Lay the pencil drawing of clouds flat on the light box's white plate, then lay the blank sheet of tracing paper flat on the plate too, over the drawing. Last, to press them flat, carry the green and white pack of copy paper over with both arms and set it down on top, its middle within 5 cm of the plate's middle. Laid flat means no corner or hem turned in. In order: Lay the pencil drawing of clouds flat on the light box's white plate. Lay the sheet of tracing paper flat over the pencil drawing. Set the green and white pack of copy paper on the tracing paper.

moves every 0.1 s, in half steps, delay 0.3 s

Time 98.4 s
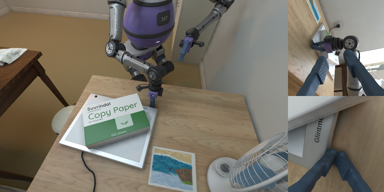C553 R516668359495597478527523594000e462621426 L558622414455510411495401491029e638587512

R480508453496508501500
R480506453496508501500
R480506453
R479506456499506502500
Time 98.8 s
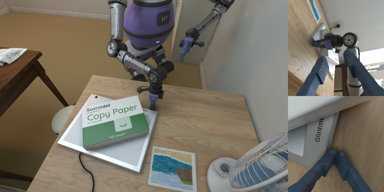C553 R516667354493597477530524593000e465619424 L558622414455510411495401491029e638587512

R481506455497506503500
R481508455497506503500
R479508456496506501500
R479506456496506501500
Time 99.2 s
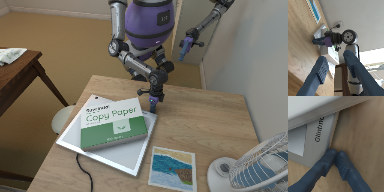C553 R516667349492597477534524591000e468617422 L558622414455510411495401491029e638587512

R477508456495506503500
R479508456497504503500
R477508456497504503500
R479508456497506503500
